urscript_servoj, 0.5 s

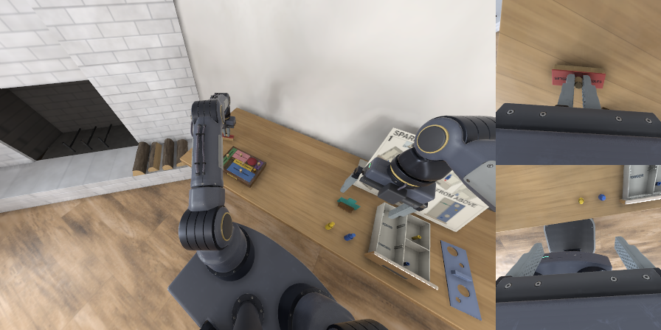R joints -38 9 -6 101 -16 81 36, 356 -104 334, 0 0 -100, 0 -100 0, 110. L joints 32 59 -13 44 -5 65 -13, 536 573 39, 0 0 -100, 40 -91 0, 11. Torso joints 444. Camera 31 44 737, 46 34 -82, 59 -80 0
servoj([-0.6550, 0.1641, -0.1063, 1.7672, -0.2840, 1.4061, 0.6229]) # right
rq_move(0) # right
servoj([0.5594, 1.0327, -0.2340, 0.7652, -0.0785, 1.1407, -0.2185]) # left
rq_move(229) # left
set_torso([0.444])

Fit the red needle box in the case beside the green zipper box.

servoj([0.4931, 0.8751, -0.2799, 0.9570, -0.0653, 1.1160, -0.0393]) # left
rq_move(254) # left
